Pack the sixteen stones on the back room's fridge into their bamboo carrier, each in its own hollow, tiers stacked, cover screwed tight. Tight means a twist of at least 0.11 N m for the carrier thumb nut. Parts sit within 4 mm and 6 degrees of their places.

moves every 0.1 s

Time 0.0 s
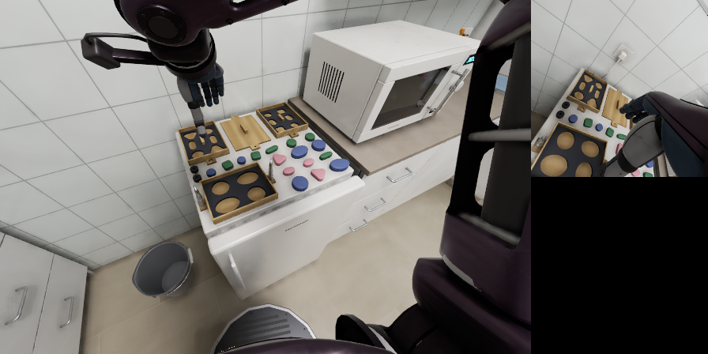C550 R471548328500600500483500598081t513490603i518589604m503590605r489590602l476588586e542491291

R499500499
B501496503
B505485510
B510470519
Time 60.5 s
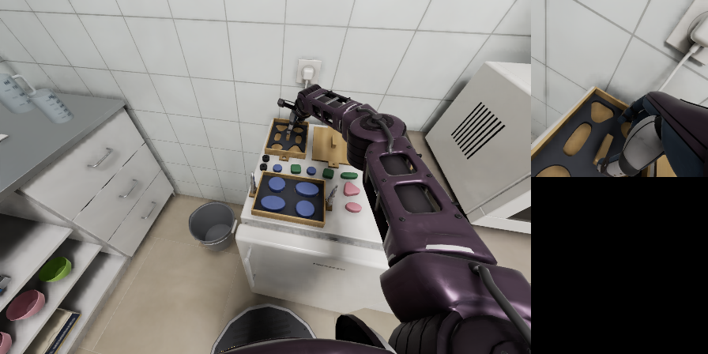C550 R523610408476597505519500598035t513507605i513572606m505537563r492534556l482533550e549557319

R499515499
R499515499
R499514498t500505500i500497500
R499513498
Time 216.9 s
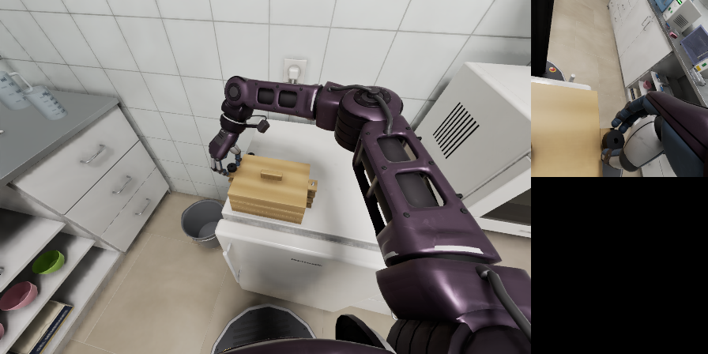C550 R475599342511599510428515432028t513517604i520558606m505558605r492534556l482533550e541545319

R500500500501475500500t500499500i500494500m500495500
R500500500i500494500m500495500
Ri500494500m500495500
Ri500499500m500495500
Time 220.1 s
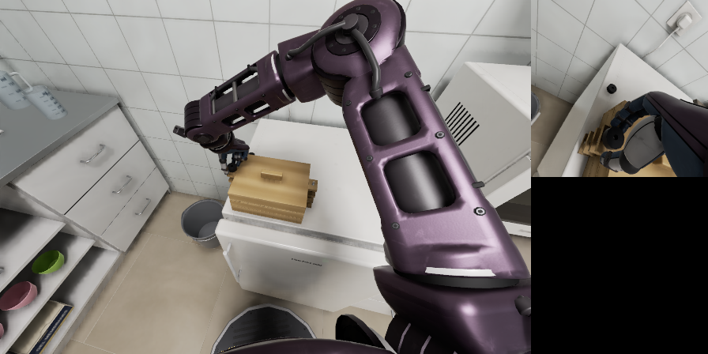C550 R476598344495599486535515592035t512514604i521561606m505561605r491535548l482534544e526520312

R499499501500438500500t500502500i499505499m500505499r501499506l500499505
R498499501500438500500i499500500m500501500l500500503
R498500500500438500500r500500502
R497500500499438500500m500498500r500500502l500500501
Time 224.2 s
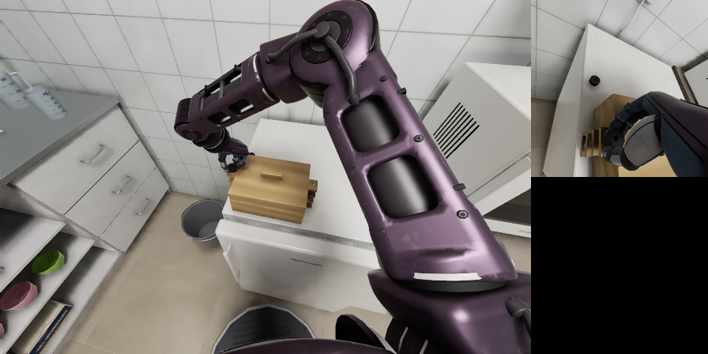C550 R476599344488599492579515559022t512520604i520555605m505555605r491535547l482535543e519521311

R498499498500491500500t500496500i500504500m500504500
R499498499500457500500t500495500i500507500m500506500r500500502l500500501e520488500
R500498499500444500500t500498500i499507499m500506500r500500503l501499503
R499499500500442500500i499504500e539500507
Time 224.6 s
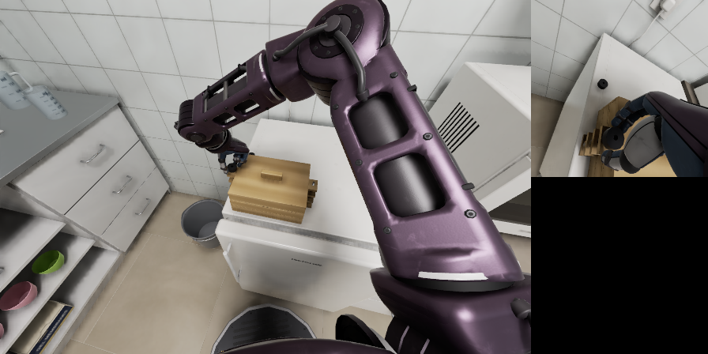C550 R476599344492599488553514584033t512516604i520561605m505561605r492534550l482534545e524519311

R498499500499442500500m501501500r500500505l501498503e548516513
R499499501500442500500l500500503
R499500501500443500500r500500504
R498500500500443500500r500500502l500501502e532509502
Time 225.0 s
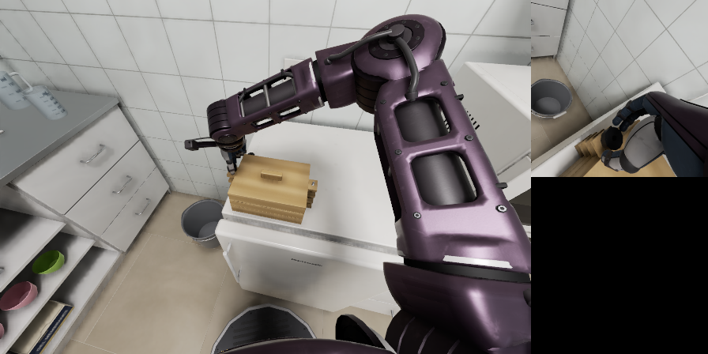C550 R476598344504599486477515596034t512516604i520563605m506563605r492534554l482533549e541524315

R497500499500442500500
R497499499500444501500
R498499498499445501500
R498500497499445500500
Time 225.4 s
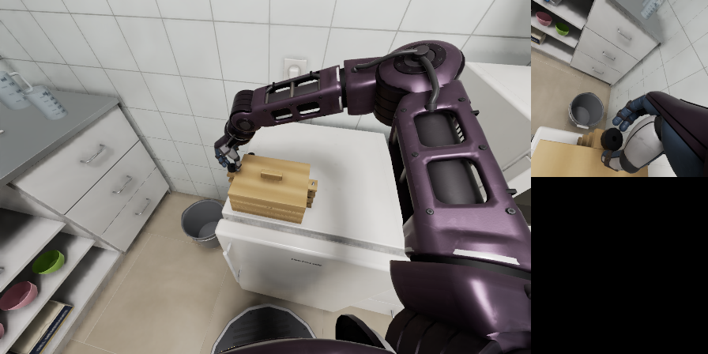C550 R475598344513599493415515551034t512516604i520563605m506562605r492534555l482533550e550531316

R498500496500443500500
R498500495500442500500
R499501496500443500500e481524506
R499501496500442500500t501504500i500495500m500496500e473515504
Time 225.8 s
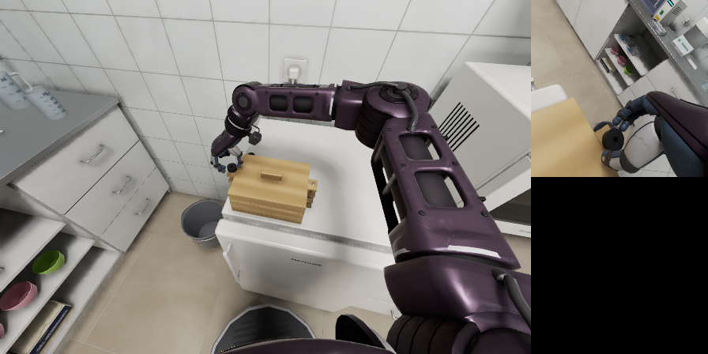C550 R475599343515599504404516476034t512516604i520563605m506562605r492534555l482533550e548544319

R500501497500442500500e464503503
R501501499500452500500t500504500i500495500m500496500e465495501
R501501500500472500500t500499500i500495500m500496500
Ri500495500m500496500e491494499
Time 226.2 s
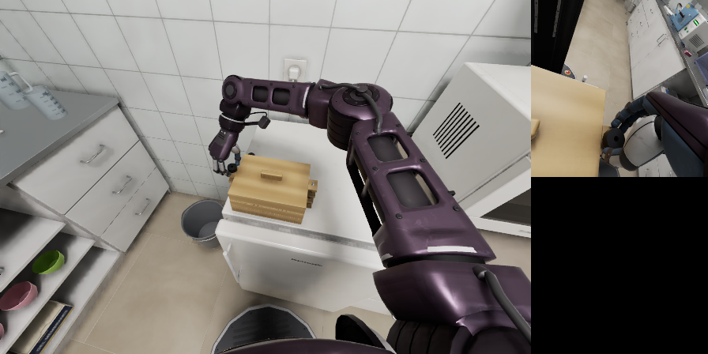C550 R476599343509599511437514424027t513518604i520557605m506558605r492534555l482533550e537544319

Ri500495500m500496500
R500499500i500499500m500496500
Rt500505500i500497499m500499500
Rt500511498i499494498m499497498r500500498l500500498
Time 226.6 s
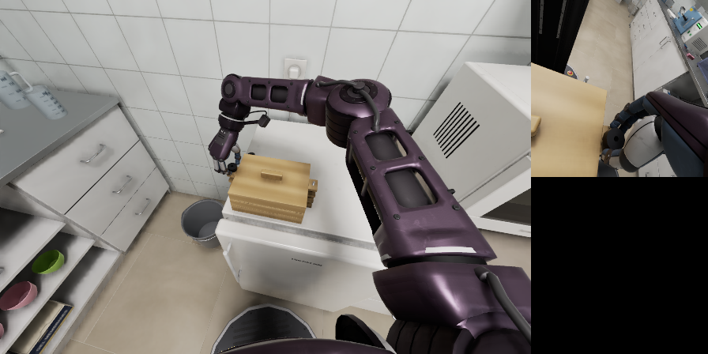C550 R476599343509599511438515423025t513518604i520555606m506555606r492534555l482533550e536543319

R500500500501503500500t501516496i499491497m499494497
R499500499501522500500r500500497l501500498
R499499499501545500500t501514497i499490498m500492498l501501498e529485498
R499499500500559500500r500500498
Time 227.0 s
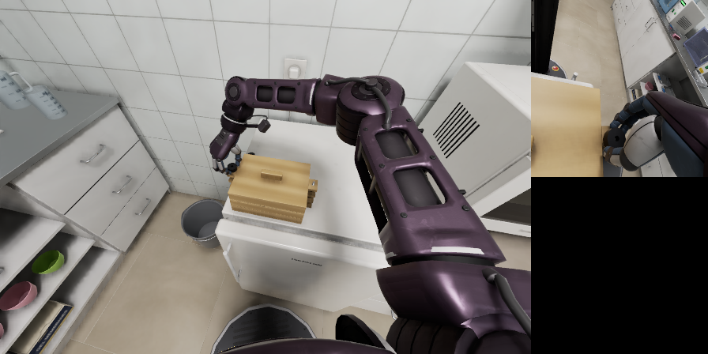C550 R476599343513599509418516445022t513520604i520554605m505555605r492534553l482533547e542540319

R499499500500562500500r500500498l500500498e524466491
R499499500500562501500i498491497r500500498l500500498
R499499501500561501500e488444483
R499499502500553501500r500500498l500500498
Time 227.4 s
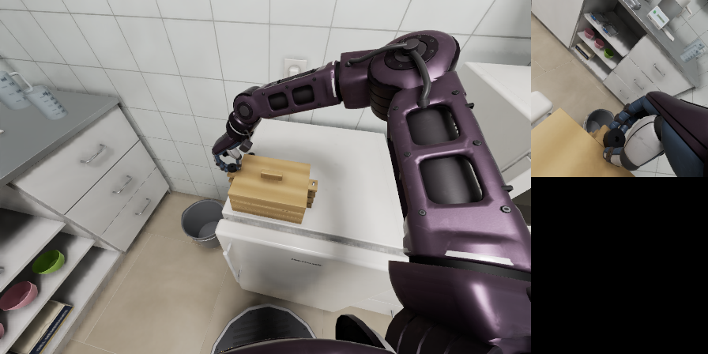C550 R475599343515599498402515515022t512520604i520554606m506555605r492534551l482534545e545524315

R499498503500547500500
R500498504501542500500t502512497i499493498m500494498r500501498l500501499e458462478
R501498503501541500500t502511497i499494498m500496498l500501499e468477483
R501498502500541500500t501512497e478489490
